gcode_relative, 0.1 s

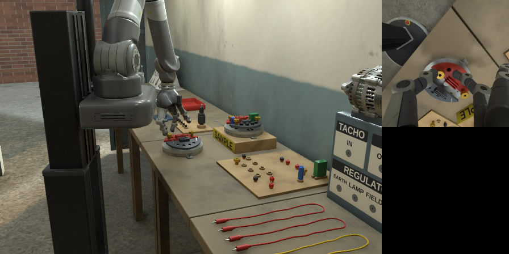R 196 392 892, 0 0 -100, 51 86 0, 34, tips 0 -30 175, 30 122 159, 0 27 178, -30 121 160. Base. Camera 256 -1108 1353, 2 96 -29, 100 -3 -1

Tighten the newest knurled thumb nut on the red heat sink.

G91 G1 X2.6 Y11.5 Z0.1 A-0.1 B-0.2 C3.8 S33.7
